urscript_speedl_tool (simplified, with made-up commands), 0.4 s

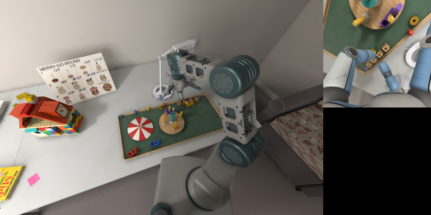R 113 592 507, 19 98 4, -17 -1 99, 18, tips 0 -19 158, 124 0 138, 0 18 157, -124 0 138. Base. Head 8 55. Camera 1526, 0 82 57, 100 0 0

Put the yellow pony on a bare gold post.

speedl(in_tool([-0.045, 0.021, 0.012, -0.05, -0.06, 1.62]), a=5)
rq_move(226)
set_thumb([0.000, 0.000, 0.000])
set_index([0.000, 0.000, 0.000])
set_middle([0.000, 0.000, 0.000])
set_ring([0.000, 0.000, 0.000])
set_base([0.000, 0.000, 0.000])
set_head([0.00, 0.00])
